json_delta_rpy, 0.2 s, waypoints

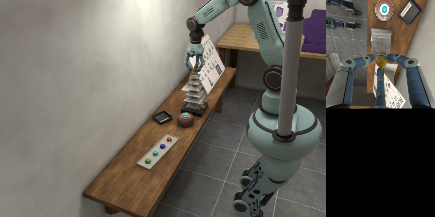R 436 -140 280, 0 0 -100, 92 -39 0, 34, tips 0 -25 147, 22 12 146, -22 12 146. Base. Camera -70 1236 961, 39 -74 -54, -90 -44 -5

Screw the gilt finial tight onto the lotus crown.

{"arm": {"position": {"x": 0.4, "y": -0.2, "z": 0.0}, "rotation": {"roll": 0.0, "pitch": 0.0, "yaw": 27.4}, "thumb": {"thumb_x": 0.0, "thumb_y": 0.1, "thumb_z": 0.0}, "index": {"index_x": 0.1, "index_y": 0.1, "index_z": -0.1}, "middle": {"middle_x": 0.3, "middle_y": -0.6, "middle_z": -0.1}}}
